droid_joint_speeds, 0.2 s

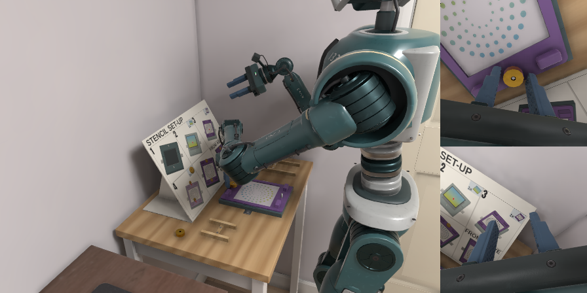R joints 12 9 13 131 -148 81 131, 503 -248 321, 87 27 -41, 47 -71 52, 46. L joints 52 -1 -78 68 51 -86 26, 430 -64 41, 0 0 -100, 65 76 0, 37. Torso joints 494. Base. Camera 45 861 674, 38 -81 -44, -91 -40 -4

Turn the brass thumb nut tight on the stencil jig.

[0.00, 0.00, 0.00, 0.00, 0.00, -0.01, 0.00, 0.59, -0.24, -0.06, 0.37, -0.01, -0.36, -0.18, 2.08, 0.67, 0.002, 0.000, 0.000, 0.00]
